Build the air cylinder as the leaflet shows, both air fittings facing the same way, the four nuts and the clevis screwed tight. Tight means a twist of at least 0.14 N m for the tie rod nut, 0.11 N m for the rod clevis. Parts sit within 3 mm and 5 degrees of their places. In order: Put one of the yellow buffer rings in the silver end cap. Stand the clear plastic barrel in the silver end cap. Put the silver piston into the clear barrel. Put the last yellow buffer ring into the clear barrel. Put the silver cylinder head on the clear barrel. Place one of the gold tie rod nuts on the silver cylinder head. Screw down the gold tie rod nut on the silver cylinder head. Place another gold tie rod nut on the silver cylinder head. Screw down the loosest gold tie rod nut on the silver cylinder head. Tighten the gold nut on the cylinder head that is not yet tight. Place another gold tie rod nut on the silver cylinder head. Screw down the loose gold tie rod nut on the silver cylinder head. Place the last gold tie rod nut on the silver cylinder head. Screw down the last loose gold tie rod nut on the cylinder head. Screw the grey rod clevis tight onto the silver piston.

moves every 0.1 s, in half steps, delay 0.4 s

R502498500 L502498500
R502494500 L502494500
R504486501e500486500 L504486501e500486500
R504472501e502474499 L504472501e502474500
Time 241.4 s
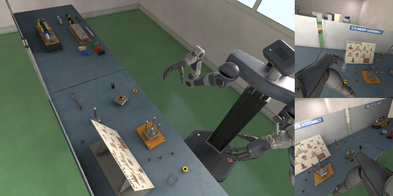C549 R567713474486568428403505524096t515488623i521606624m504606625r487607622l472604602e616753517 L621690352449570549568499573096t515512623i521394624m504394625r487393622l472396602e710716326

R504458501e500460500 L504458501e500462500
R502448500e493450502 L504450501e496452499
R502446500e493448504 L502446500e496450499
R502454500e498456501 L502454500e498456500
R502460500e500462498 L502460500e500460500
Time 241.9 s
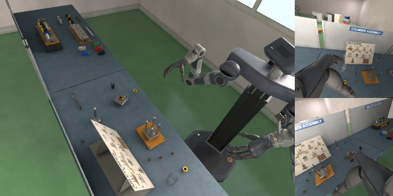C549 R567709474486568428403505523096t515488623i521606624m504606625r487607622l472604602e616749518 L621685352449571549568499573096t515512623i521394624m504394625r487393622l472396602e710712326

R502460500e500462498 L504460501e500462500
R504456501e498458500 L504456501e500458500
R504456501e500458500 L504458501e500460500
R502458500e500460498 L502458500e500460500
R502458500e500460498 L502458500e500460500
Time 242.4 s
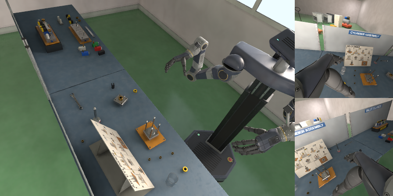C549 R567696474486568428403505524096t515488623i521606624m504606625r487607622l472604602e615736518 L621673352449571549568499573096t515512623i521394624m504394625r487393622l472396602e710700326

R504456501e498458500 L502456500e500458500
R504460501e500462498 L504460501e500462500
R502470500e508472492 L504470501e504470501
Re508486494 L504486501
R504496499
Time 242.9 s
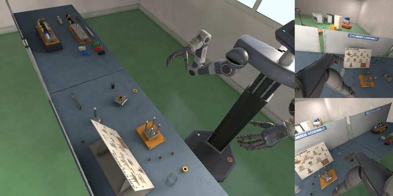C549 R567684474486568428403505523096t515488623i521606624m504606625r487607622l472604602e615725518 L621661352449571549568499573096t515512623i521394624m504394625r487393622l472396602e710688326

hold
R502496500
hold
hold
B502496497
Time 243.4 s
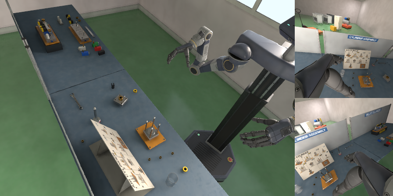C549 R567680474486568428403505524096t515488623i521606624m504606625r487607622l472604602e616719517 L621656352449571549568499573096t515512623i521394624m504394625r487393622l472396602e710682326

B507486491
B514473483
B520462476
B523453471
B525448468
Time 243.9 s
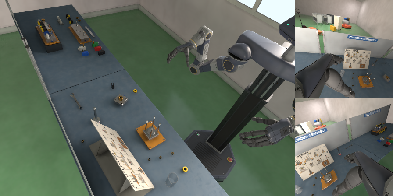C549 R567679475486568428403505524096t515488623i521606624m504606625r487607622l472604602e616719518 L620656353449570549569499573096t515512623i521394624m504394625r487393622l472396602e709682327

B526446467
B525449468
B522455472
B518464477
B513474483
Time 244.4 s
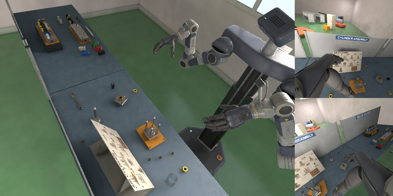C549 R543680497479568430406506534096t515488623i521606624m504606625r487607622l472604602e600719533 L584656370455571554576498565096t515512623i521394624m504394625r487393622l472396602e675682334

B507487491
hold
hold
hold
hold
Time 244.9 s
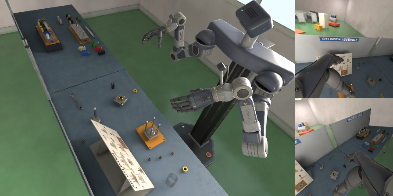C549 R527680519473568432409506542096t515488623i521606624m504606625r487607622l472604602e585718551 L556656389460571558581499558096t515512623i521394624m504394625r487393622l472396602e641682345

hold
hold
hold
hold
hold
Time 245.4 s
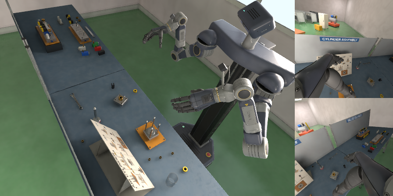C549 R528679518472568432409505542096t515488623i521606624m504606625r487607622l472604602e584719551 L557656388459570558581499558096t515512623i521394624m504394625r487393622l472396602e639682345

hold
Lm500502500
Li498500500m500519499r500511501l500502501
Li496500500m500544485r500542494l502524507
Li495500500m502556462r502564467l506554496
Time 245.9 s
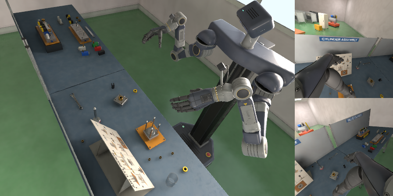C549 R528679518472568432409505542096t515488623i521606624m504606625r487607622l472604602e584719551 L557656388459570558581499558096t515512623i521394624m504394625r487393622l472396602e639682345

Lm502542456r503552448l507562468
Li498500500m502519468r502524454l504539454
Lr501504475l502512462
Lm500502493
Lt500499500i499501500m500500495r500500496l501500495
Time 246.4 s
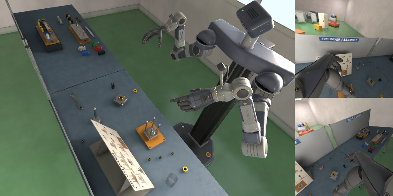C549 R527679518472568432409505542096t515488623i521606624m504606625r487607622l472604602e584719551 L556656388459571558581499558077t515512623i517395624m505447601r488448604l476436606e639682345

R485508487502496500500 L510526492500488500500t500491501i499509501r500500498l500500498
R457522466506488500500 L525566481500470500500t500488501i500511501
R438532453508482500500 L533590473500458500500t500485501i500515501l500500499
R434534451508482500500 L535596472500456500500t500487500i500513500e554566506
R434534451508482500500 L535596474500456500500t500487500i500513500e552564512
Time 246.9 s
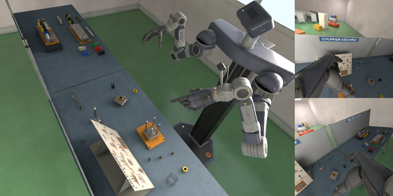C549 R527680518473568432409505542096t515488623i521606624m504606625r487607622l472604602e584719551 L556657388459571558581499559070t515511623i515396624m506457575r490460567l479461561e639682345

R436534451510484500500 L535596476498456500500t500486500i500512500e545564520
R436534451510484502500 L535596476498454500500t500491500e541564526
R434534451508482502500 L533596475500454500500t502471495i503527495m500500497r500499498l501500498e539564532
R434534451508482502500 L533596473500456498500t500498500i500503500m501500500r500499500l501500500e536562538
R434532451508484504500 L531594473498456498500t500497500i500505500e534558542
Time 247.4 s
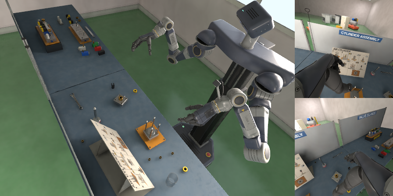C549 R510689505484574434404503527096t515488623i521606624m504606625r487607622l472604602e577721545 L564682380440570538552499586039t515491624i515417625m506456574r490460566l478461560e652698347

R454524464506488502500 L531594473498454500500t499511502i498488502m500500502r500500501l500500501e534554546
R481510485 L531594475498454500500e532552545
R498500498500500502500 L533596475500456500500e528544547
L531596475500456500500e524538545
L531596473498454498500e516534543
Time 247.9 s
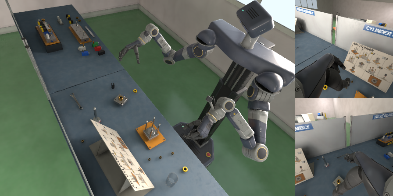C549 R492699492494578438401501510096t515488623i521606624m504606625r487607622l472604602e569719540 L572708372430570509512499599019t516477624i516430625m507456574r490459566l479461559e663716357

R502498500 L529596473498454498500e510530542
L529596473500456500500e508532548
L529596473500456500500e507544576
L529594473500456498500e503552604
L527590477500458500500e495546618
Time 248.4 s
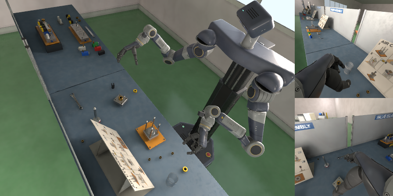C549 R491699491494579439400500509096t515488623i521606624m504606625r487607622l472604602e568719540 L580735364432570478469500595026t515482625i515424625m506456574r490460566l479461560e671728369

L521586481500466500500e491534606
L517580487500476500500e489518566
L510556492500488500500e493506526
L506522496500496500500
hold
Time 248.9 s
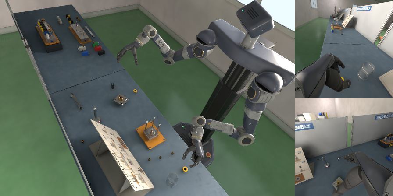C549 R491699491494579439400500509096t515488623i521606624m504606625r487607622l472604602e568719540 L587761356446570453434500575026t515482625i515424625m506456574r490460566l479461560e673739392

hold
L502500500
hold
hold
hold
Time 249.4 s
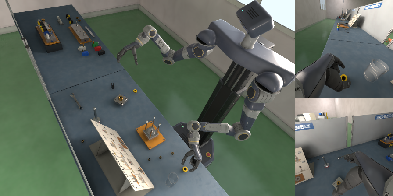C549 R491699491494579439400500509096t515488623i521606624m504606625r487607622l472604602e568719540 L589770354451570449428500570026t515482625i515424625m506456574r490460566l479461560e671741401

hold
L504498498
R506496500 L506498498
hold
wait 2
L502518502
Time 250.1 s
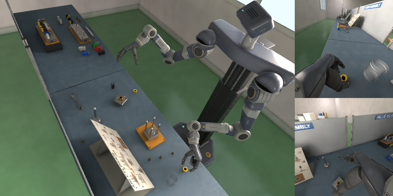C549 R491699491494579439400500509096t515488623i521606624m504606625r487607622l472604602e568719540 L589771354451570449428500570026t515482625i515424625m506456574r490460566l479461560e671741401

L502534502
L502538502
L502530502502498500500
L504518500
hold
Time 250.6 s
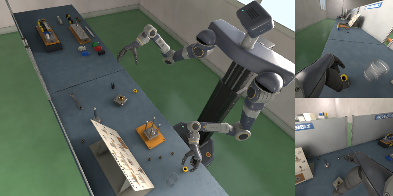C549 R491699491494579439400500509096t515488623i521606624m504606625r487607622l472604602e568719540 L589772354451570449428500570026t515482625i515424625m506456574r490460566l479461560e672741401

hold
hold
L502500500t500493500i500505500
L502502500
Li500505500
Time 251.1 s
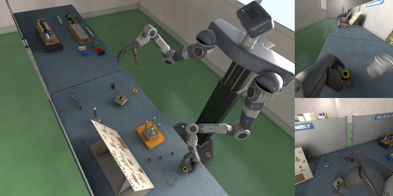C549 R491699491494579439400500509096t515488623i521606624m504606625r487607622l472604602e568719540 L589779354451571449428500569026t515482625i515424625m506456574r490460566l479461560e671742402

L504502500t500495500i500505500
L504502500t500496500i500505500
L502502500t500496500i500505500
Lt499498499i500502499
Lt500496499i501505499m500500498r500500498l500500498
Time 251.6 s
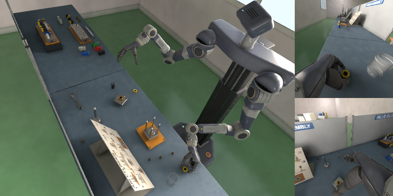C549 R491699491494579439400500509096t515488623i521606624m504606625r487607622l472604602e568719540 L589779354451571449428500569017t515475625i515429625m506456574r490460566l479461560e671742402

Lm500500497r500500497
L504502498t499495499i500505499l500500497
Lm500500497r500500497
hold
L502500500m500500497r500499498l500499498
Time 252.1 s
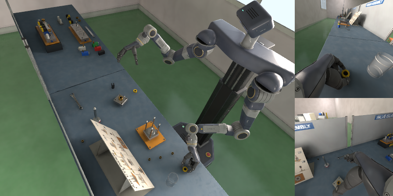C549 R491699491494579439400500509096t515488623i521606624m504606625r487607622l472604602e568719540 L589779355451571449428500569015t516473624i516432625m506456574r490460565l479461559e671742402

L502492500e500498492
L504480498e502498492
L504458498
L504440500
L502432500
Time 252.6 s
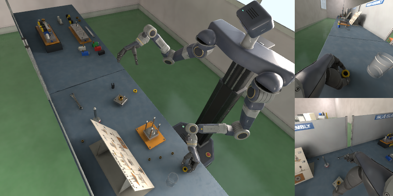C549 R491699491494579439400500509096t515488623i521606624m504606625r487607622l472604602e568719540 L589779355451571449428500569014t516473624i515432625m506456569r490459561l478460556e671742403

L502434498
L502458500
hold
hold
hold
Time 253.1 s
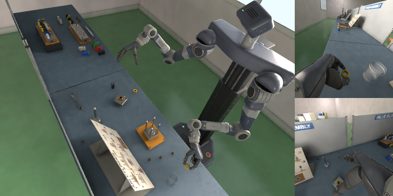C549 R491699491494579439400500509096t515488623i521606624m504606625r487607622l472604602e568719540 L589765355451571449428500569014t515473624i515432625m506456568r490459561l478460555e671741401

Lt502495499m500500501r500501500l501501500
hold
Lt501495499
Lm500500501r500501500
Ll501501500
Lm500500501
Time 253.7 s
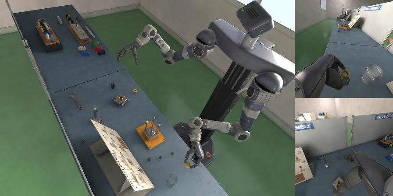C549 R491699491494579439400500509096t515488623i521606624m504606625r487607622l472604602e568719540 L589762355451571449428500569014t515473624i515432625m506456569r490459561l479460555e670741399

Lm500500501r500501500
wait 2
L485464517500512500500m499503507r500501498l500500499e491496478
L466430539500522500500
L460420546500526500500m499503507e465492470
L456422548500528500500m500503507e459492474
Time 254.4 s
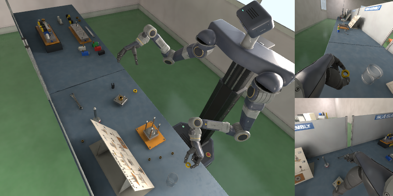C549 R491699491494579439400500509096t515488623i521606624m504606625r487607622l472604602e568719540 L589762355451571449428500569014t516473624i515432625m507457570r491461561l479462555e670741399

L452430552498530500500m500503507e455492478
L447438558498532500500m500502507
L443452564500536502500
L439466565500538502500
L435480567500540500500
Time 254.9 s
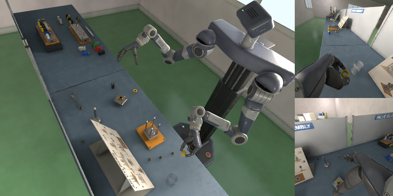C549 R491699491494579439400500510096t515488623i521606624m504606625r487607622l472604602e568719540 L578744366442571461444500583012t516473624i515432625m506462580r491462559l479462554e663739393

L433490569500540500500e459482482
L433496571500542500500e461482482
L435498571500542502500e463482486
L437500567502540502500
L441500563502536500500
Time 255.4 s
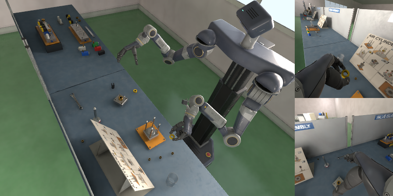C549 R491699491494579439400500510096t515488623i521606624m504606625r487607622l472604602e568719540 L560734385432571483476501597011t516473624i515432625m506464585r491462559l479462554e649736387

L450508552500530500500
L462516538500524502500
L481514521500514502500e494494494
Le496496494
hold
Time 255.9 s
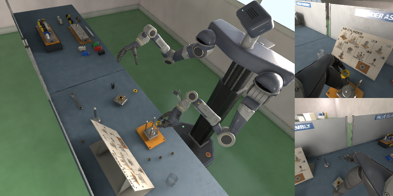C549 R491699491494579439400500510096t515488623i521606624m504606625r487607622l472604602e568719540 L542734405430571508512501599011t516473624i515432625m506464585r491462559l479462554e638731384

L502500498502502500500
hold
L502498500500500500500
L504498500
hold
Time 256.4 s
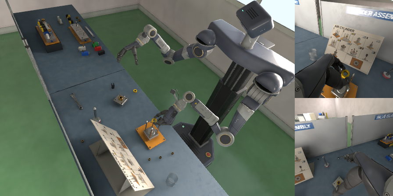C549 R491699491494579439400500509096t515488623i521606624m504606625r487607622l472604602e568719540 L538737409431571514520501598011t516473624i515432625m506464585r491462559l479462554e636730383

Lm500501508
hold
Lm500501508
Lm500500508
Lm500499508
hold
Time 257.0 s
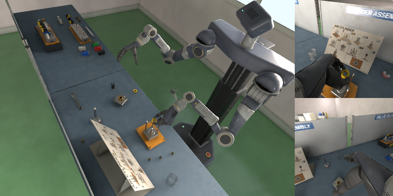C549 R491699491494579439400500509096t515488623i521606624m504606625r487607622l472604602e568719540 L538737409431571514521500598010t516473624i515432625m506464587r491462559l479462554e636730383

hold
hold
hold
hold
L502514500
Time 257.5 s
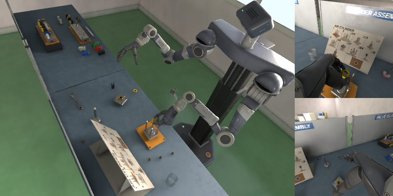C549 R491699491494579439400500509096t515488623i521606624m504606625r487607622l472604602e568719540 L538737409431571514521500598010t516473624i515432625m506464601r491462559l479462554e636730383

L502532500500498500500
L502550500
L502564500
L504570498e526512509
L504572500e522510507
L502572498e520510509
L502568498e516510511
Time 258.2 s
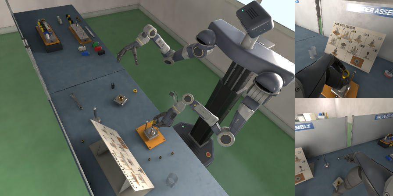C549 R491699491494579439400500509096t515488623i521606624m504606625r487607622l472604602e568719540 L538743409431571514520500598010t516473624i515432625m506464601r491462559l479462554e639731385

L504550500e510506506
L504530500
L502518498
L502514500
L502508500
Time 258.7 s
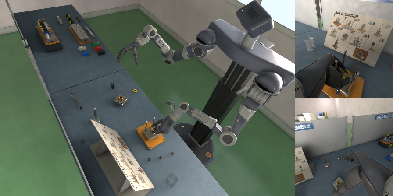C549 R491699491494579439400500509096t515488623i521606624m504606625r487607622l472604602e568719540 L538763409431571514520501598010t516473624i515432625m506464601r491462559l479462554e645735388

hold
L502502498
hold
hold
Lt499504500i499493500
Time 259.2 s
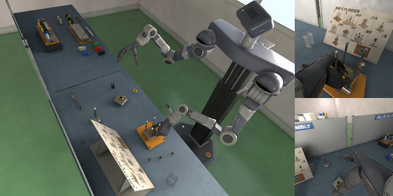C549 R491699491494579439400500509096t515488623i521606624m504606625r487607622l472604602e568719540 L538769409431571514520500598010t516473624i515432625m506464601r491462559l479462554e646735389

Lt498507500i498490500
Lt498509500i498487500
L502498500t499504500i500495500
Lt500499500i502500500
Lt501495500i503503500
Lt502493500i504506500
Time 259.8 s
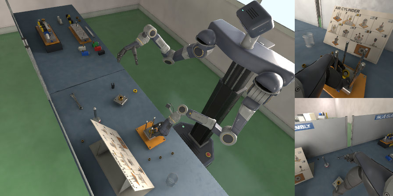C549 R491699491494579439400500509096t515488623i521606624m504606625r487607622l472604602e568719540 L538769409431571514520500598015t515476624i514427625m506464601r491462559l479462554e646735389

Lt501497500i503507500
Li502506501
Lt500501500i499501501
Li497497500
Lt500501500i496494499r499500499
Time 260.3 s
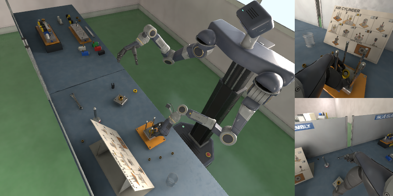C549 R491699491494579439400500509096t515488623i521606624m504606625r487607622l472604602e568719540 L538769409431571514520500598014t515475625i517429625m506464601r491462559l479462554e646735389

L504496500i499496500
L504470500t499500500i503497500
L502438500i505499500
L502422498e483488485
L502422500i504500500e477486483
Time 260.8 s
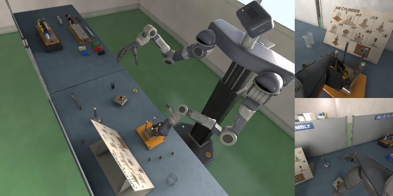C549 R491699491494579439400500509096t515488623i521606624m504606625r487607622l472604602e568719540 L538769409431571514520500598015t516476625i515428625m506464601r490462559l479462554e646735389

L502422498i503499500e475484485
L500420498i504497501e471482487
L498420498i503493501e467480487
L500424498i501491501e467480487
L502452500i498498500
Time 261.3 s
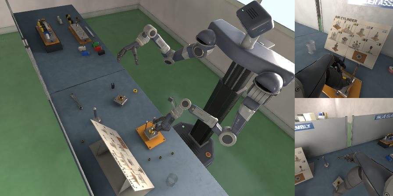C549 R491699491494579439400500509096t515488623i521606624m504606625r487607622l472604602e568719540 L538752409431571514520500598015t515476625i520429625m506464601r490462559l479462554e643734386

L502482500i498502500
Li499504500
hold
hold
Lt500503500i500497500m499498502
